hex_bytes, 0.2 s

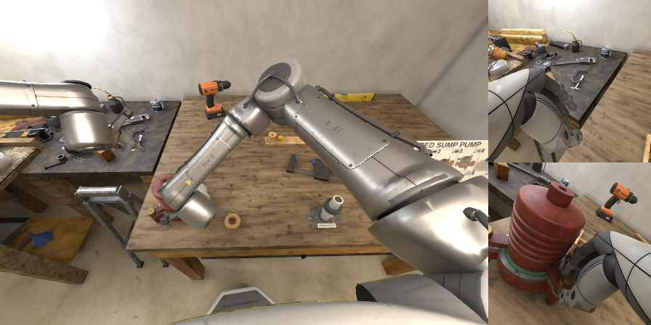R -179 603 312, -14 99 6, -20 -9 98, 20, tips 16 32 134, 26 68 135, 6 68 135, -11 43 70. L -369 428 445, 24 91 35, 83 0 -56, 31, tips 15 -27 134, 25 -75 135, 7 -74 135, -11 -44 71. Base. Camera 689, 0 76 65, 100 0 0

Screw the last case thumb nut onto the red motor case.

800800800800800800F6C8298B47497EF78A7AF7F17967AD8008017F3800800800800800800B36800800800800800800800800800800800800800800800
